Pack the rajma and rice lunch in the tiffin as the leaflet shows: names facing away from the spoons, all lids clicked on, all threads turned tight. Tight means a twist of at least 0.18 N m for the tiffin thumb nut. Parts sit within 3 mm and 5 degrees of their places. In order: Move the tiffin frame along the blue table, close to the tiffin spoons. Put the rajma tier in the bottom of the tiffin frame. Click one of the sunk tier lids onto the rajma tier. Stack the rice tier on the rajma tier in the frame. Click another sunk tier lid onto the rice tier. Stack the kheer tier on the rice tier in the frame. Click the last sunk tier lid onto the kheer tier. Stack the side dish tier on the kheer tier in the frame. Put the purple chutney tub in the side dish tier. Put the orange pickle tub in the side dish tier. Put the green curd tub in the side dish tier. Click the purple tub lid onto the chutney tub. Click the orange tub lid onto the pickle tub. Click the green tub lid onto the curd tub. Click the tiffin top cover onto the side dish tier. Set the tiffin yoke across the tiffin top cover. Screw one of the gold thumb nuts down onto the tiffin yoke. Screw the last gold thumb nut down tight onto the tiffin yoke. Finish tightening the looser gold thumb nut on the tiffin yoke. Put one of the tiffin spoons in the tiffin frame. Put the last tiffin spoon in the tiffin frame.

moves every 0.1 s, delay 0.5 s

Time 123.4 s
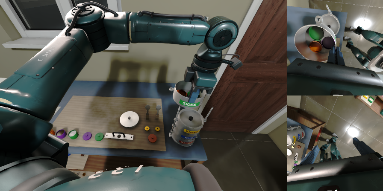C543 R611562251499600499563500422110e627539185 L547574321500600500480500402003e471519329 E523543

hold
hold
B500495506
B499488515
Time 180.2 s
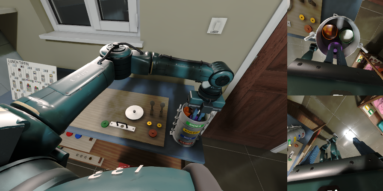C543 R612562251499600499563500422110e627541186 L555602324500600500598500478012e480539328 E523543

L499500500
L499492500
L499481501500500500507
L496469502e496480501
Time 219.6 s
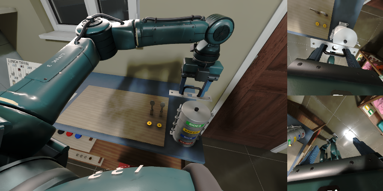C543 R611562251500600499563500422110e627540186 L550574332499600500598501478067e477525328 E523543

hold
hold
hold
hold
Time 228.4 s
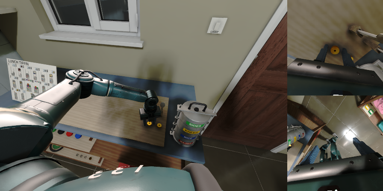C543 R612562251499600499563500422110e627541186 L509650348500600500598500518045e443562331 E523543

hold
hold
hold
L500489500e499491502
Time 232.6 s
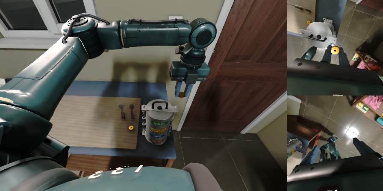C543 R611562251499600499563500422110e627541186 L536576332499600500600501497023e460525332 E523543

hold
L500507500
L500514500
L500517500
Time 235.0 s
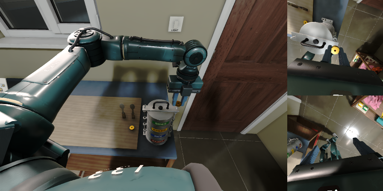C543 R612562251499600499563500422110e627541186 L536590333500600500600500497023e460532334 E523543

L500500500500482500500
L500500500500464500500e498497500
L500500499500456499500
L500500499500456499500e500494499
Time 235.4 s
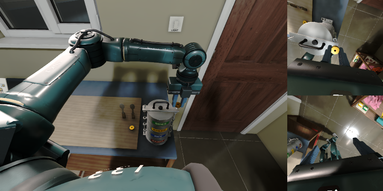C543 R612562251499600499563500422110e627541186 L536591333500600500600500497023e460533334 E523543

L499500499500456500500
L500499500500456500500
L500499500500456500500
L500501500499458500500
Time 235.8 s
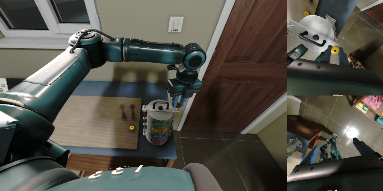C543 R612563251500600499563500422110e627541186 L536592333500600501593500538023e460533334 E523543

L500504500500474500500
L500506500500490500500
L500507499
L500506500
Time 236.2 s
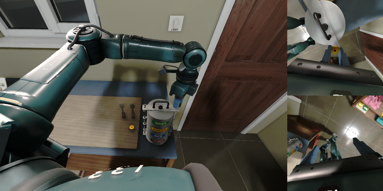C543 R612561251499600499563500422110e627540186 L536591333500600500551500586023e460530333 E523543

hold
hold
L500501499500522500500e500498500
L500501499500543500500
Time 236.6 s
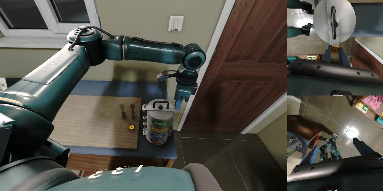C543 R611561251499600499563500422110e627540186 L536593332500600500529500596023e460531334 E523543

L500501499500553500500
L500501499500554500500
L500501499500554500500e501501500
L500501499500554500500
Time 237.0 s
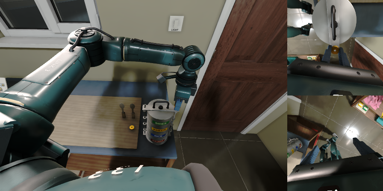C543 R612561251499600499563500422110e627540186 L536594333500600500540500592023e460531334 E523543

L500501499500555500500
L500501499500554500500
L499501499500554500500e501501500
L499501499500554500500
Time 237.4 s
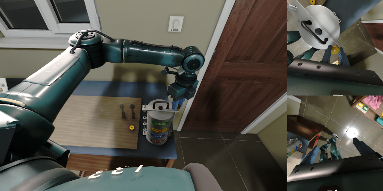C543 R611562251499600499563500422110e627540186 L536594333500600501592500538023e460533334 E523543

L499501499500554501500
L499501499500554501500
L499501499500555500500e501500500
L499501499500555500500
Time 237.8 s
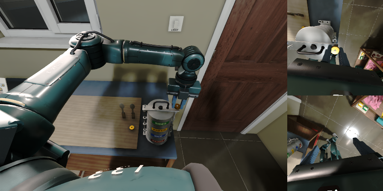C543 R611561251499600499563500422110e627540186 L536594333501600500593500462023e460533334 E523543

L499501499500554501500
L499501500500554501500
L498501500500554500500e500500500
L498501500500554500500
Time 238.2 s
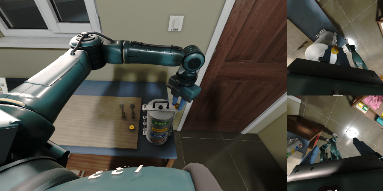C543 R611561251499600499563500422110e627540186 L536593333501600500539500408023e460534334 E523543

L499501500501553500500
L499501500501553500500
L499501500501553500500e500500501
L499501501501554500500
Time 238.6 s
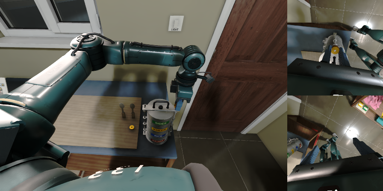C543 R611561251499600499563500422110e627540186 L536593332501600500462500408023e460535334 E523543

L499501501501554500500
L499501501501553500500
L499501501500553500500e499501500
L500501501500553500500
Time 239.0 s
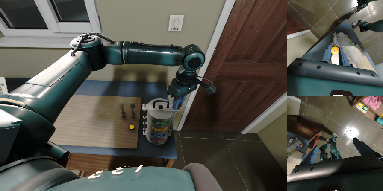C543 R611562251499600499563500422110e627540186 L536594332500600500408500461023e460536334 E523543

L500501501501553500500
L500501501501553500500e499501500
L500501500500554500500
L500502500500550500500e499500500
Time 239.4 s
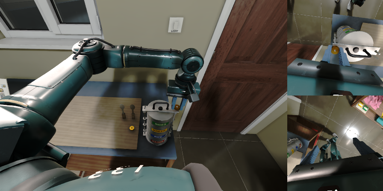C543 R611563251499600499563500422110e627541186 L536595332500600500407500537023e460538334 E523543

L500501500500532500500
hold
L500501500500502500500
hold
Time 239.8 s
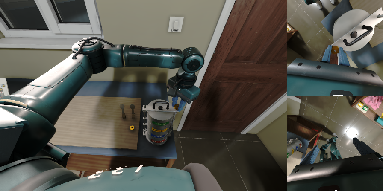C543 R611562251499600499563500422110e627541186 L536594332500600500460500592023e460538334 E523543

L500502500500500500510
L500502500500499500508
hold
hold
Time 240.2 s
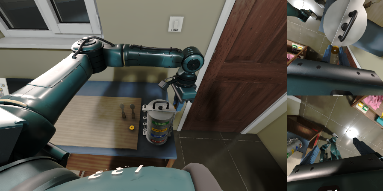C543 R612562251499600499563500422110e627541186 L536594332500600500487500599023e460538334 E523543

L500499500500497500500
L500499500500479500500
L501499500500459500500
L500500500500448500500e499498500
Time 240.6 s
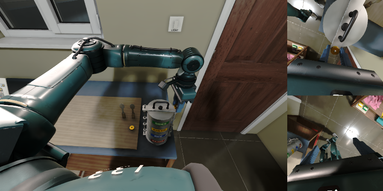C543 R612562251499600499563500422110e627541186 L536595332500600500487500599031e460538334 E523543

L500500500500446500500
L500500500500447500500
L500500500500447500500e500498500
L500500500500447500500
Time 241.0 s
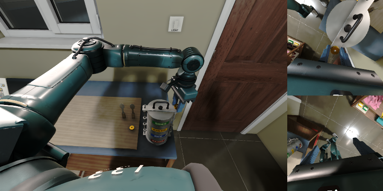C543 R612562251499600499563500422110e627541186 L536595332500600500458500591031e460538334 E523543

L500500500500446500500
L500500500500446500500e500499500
L500500500500446500500
L500500500500447500500e501496499
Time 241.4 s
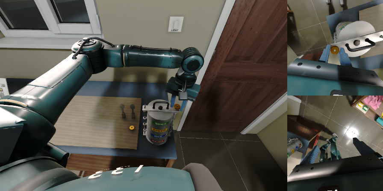C543 R612562251499600499563500422110e627541186 L536595332500600500406500535031e460538334 E523543

L500500500500447500500
L500499500500447500500
L500498500500447500500
L500501500500446500500e501496500
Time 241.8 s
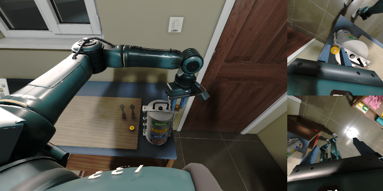C543 R612563251499600499563500422110e627541186 L536596332501600500409501458031e460538334 E523543

L500501500500446500500
L500500500499447500500
L500501499499447500500
L500499500500447500500e499497500
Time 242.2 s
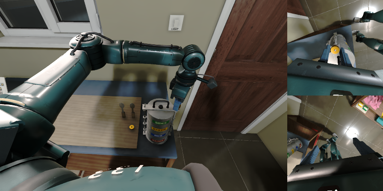C543 R612560251499600499563500422110e627539186 L536593333500600501464501407031e460535334 E523543

L500500500500447500500
L500499500500446500500
L500501500500446500500e499498500
L500500500500447500500
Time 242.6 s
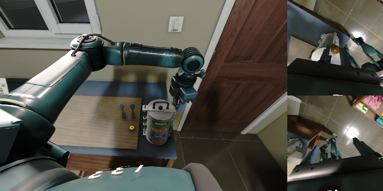C543 R611562251499600499563500422110e627541186 L536595332500600500540500409031e460536334 E523543

L500500500500447500500e501494499
L500500500500446500500
L501499500500446500500
L500499500500447500500
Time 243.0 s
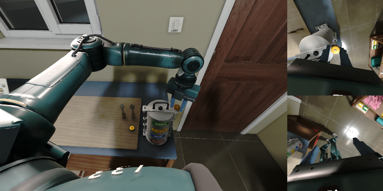C543 R612563251499600499563500422110e627541186 L536596332500600500593500464031e460536334 E523543

L500500500500447500500e499497500
L500500500500447500500
L500500500500450500500
L500501500500468500500
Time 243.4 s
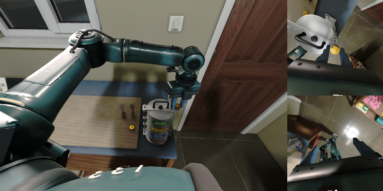C543 R611561251499600499563500422110e627540186 L536594332500600500592500540031e460532334 E523543

hold
hold
L500499500501500500469
hold
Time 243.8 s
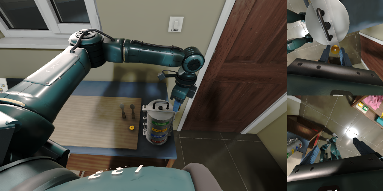C543 R612562251500600499563500422110e627541186 L536595332500600500539500592031e461533334 E523543

L500500500500500500500
hold
L500500500500504500500
L500500500500522500500e499499500
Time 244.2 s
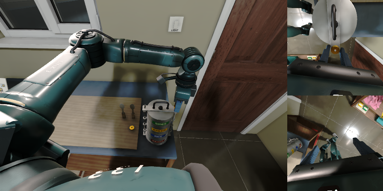C543 R611562251499600499563500422110e627541186 L536595332500600500529500596026e460532334 E523543

L500500500500541500500
L499500500500551500500
L499500500500553500500e500500500
L500500500500553500500
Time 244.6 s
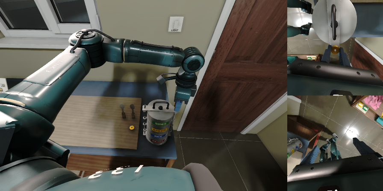C543 R612562251499600499563500422110e627541186 L536595333500600500531500595025e460532334 E523543

L500500500500554500500
L500500500500554500500
L499500500500553500500e501500500
L499500500500553500500
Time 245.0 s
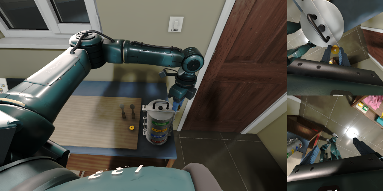C543 R611562251499600499563500422110e627541186 L536594332500600500583500555025e460533334 E523543

L499500500500554500500
L499500500501554500500
L500500500501553500500
L499500500500553501500e501501500
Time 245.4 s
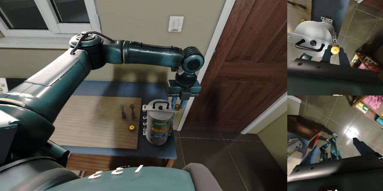C543 R611562251499600499563500422110e627540186 L536594332500600500598500480025e460534334 E523543

L499500500500553501500
L499500500500554501500e500500500
L499500500500554500500
L499500500501553500500
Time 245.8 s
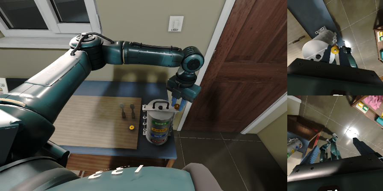C543 R611562251499600499563500422110e627540186 L536594332501600500556500417025e460535334 E523543

L499500500501553500500e499500500
L499500500501554500500
L499500500501554500500
L499500500500554500500e501500500
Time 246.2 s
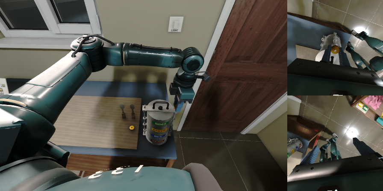C543 R612562251499600499563500422110e627541186 L536595332500600500481500402025e460537334 E523543

L499500500500553500500
L499501500501553500500
L499501500501553500500e501500500
L499501500500554500500
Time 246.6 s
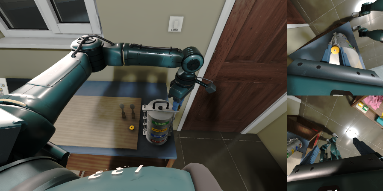C543 R611562251499600499563500422110e627541186 L536594332501600500417500444025e460537334 E523543

L499501500500554501500
L499501500500554501500
L499501500500553500500e500499500
L499501500500553500500
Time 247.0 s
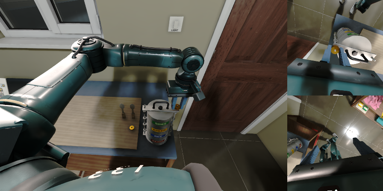C543 R611562251499600499563500422110e627541186 L536595333501600500402500518025e460537334 E523543

L499501500500550500500
L499501500500532500500
L499501500500512500500
hold
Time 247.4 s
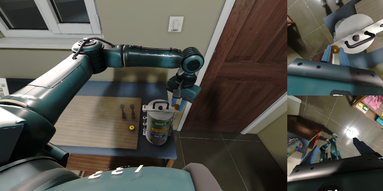C543 R611562251499600499563500422110e627541186 L536595333500600500443500582025e460538334 E523543

hold
L499501500500500500510
L499501500500500500506
hold
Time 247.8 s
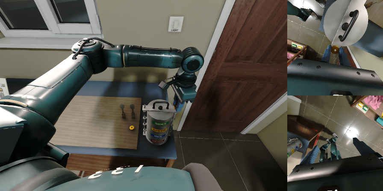C543 R611562251499600499563500422110e627541186 L536595333501600500487500599025e460538334 E523543

hold
L501499500500496500500
L501499500500478500500
L500499500500458500500e500497500
L500500500500448500500
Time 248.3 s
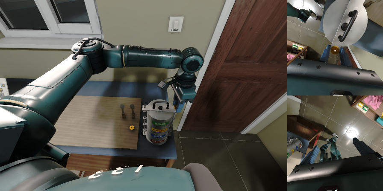C543 R612562251499600499563500422110e627541186 L535595332500600500488500599031e460538334 E523543

L500500500500447500500
L500501500500447500500e500499500
L500500500500447500500
L500500500500447500500e501496499
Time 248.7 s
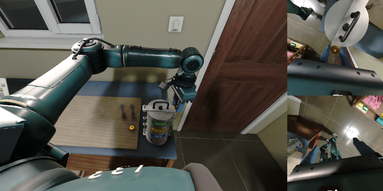C543 R612562251499600499563500422110e627541186 L536595333501600500467500594031e460538334 E523543

L500500500500447500500
L500499500500446500500
L500498499500446500500
L500501499499447500500e501496500
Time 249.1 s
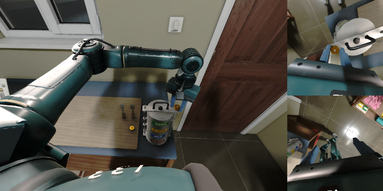C543 R612563251499600499563500422110e627541186 L536596333501600500410500544031e460538334 E523543

L500500500499447500500
L500500501500447500500
L500501500500447500500
L500500500500446500500
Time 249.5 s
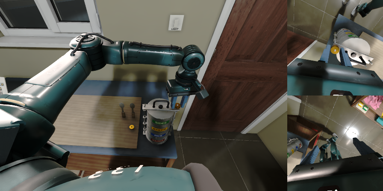C543 R612560251499600499563500422110e627539186 L536593333501600501405501468031e460535334 E523543

L500500500500446500500e500498500
L500500500500447500500
L500499500500447500500e501494499
L500500500500447500500
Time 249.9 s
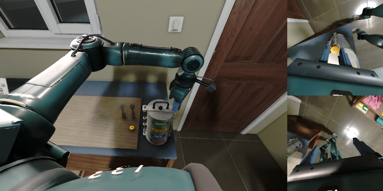C543 R611562251499600499563500422110e627541186 L536595333500600500455500411031e460536334 E523543

L500499500500446500500
L500499500500447500500
L500500500500447499500
L500500500500447499500e501495500
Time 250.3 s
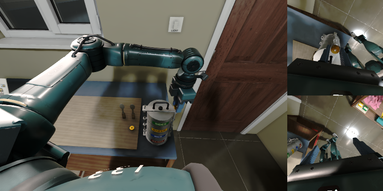C543 R612562251499600499563500422110e627541186 L536595332500600500531500405031e460536334 E523543

L500500500500446500500
L500500500500446500500
L500501499499447500500
L500500500500447499500e500497500
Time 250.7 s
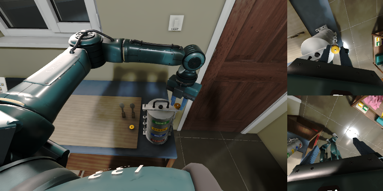C543 R612560251499600499563500422110e627539186 L536593333500600500584500446031e460533334 E523543

L500500500500447500500
L500499500500447500500
L500500500500450500500e499498500
L500500500500468500500
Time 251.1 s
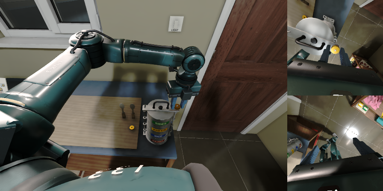C543 R611562251499600499563500422110e627540186 L536594333500600500595500530031e460533334 E523543

L500500500500488500500
hold
L500500500500500500469
hold
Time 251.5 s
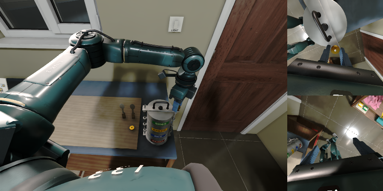C543 R612562251499600499563500422110e627541186 L536595332500600500547500588031e460532334 E523543

hold
hold
L500500500500504500500
L500500500500522500500
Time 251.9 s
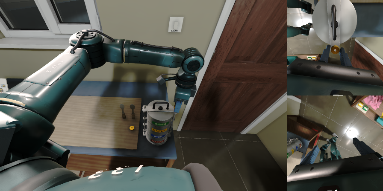C543 R611563251499600499563500422110e627541186 L536595332500600500529500596031e461533334 E523543

L500500500500541500500e498501500
L500500500500551500500
L500500500500553500500
L500500500500553500500e499500500
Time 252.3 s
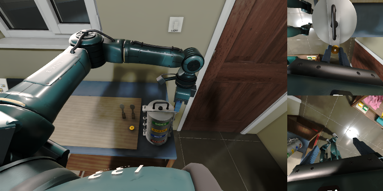C543 R611563251499600499563500422110e627541186 L536595332500600500530500596023e460533334 E523543

L500500499500554500500
L500500499500554500500
L500500500500553500500
L499500500500553500500e501500500
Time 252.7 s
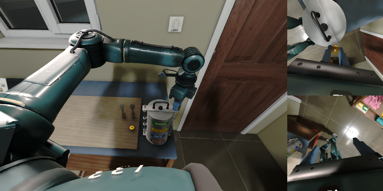C543 R611562251499600499563500422110e627541186 L536594333500600500578500563023e460533334 E523543

L499500500500554500500
L499500499500554500500
L499500499500553500500
L499500500500553500500e501500500
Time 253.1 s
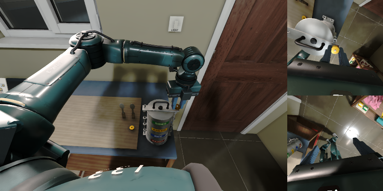C543 R611562251499600499563500422110e627540186 L536594332500600500599500490023e460534334 E523543

L499500500500554500500
L499500500500554500500
L499500500500553500500
L499500500501553500500e501499500
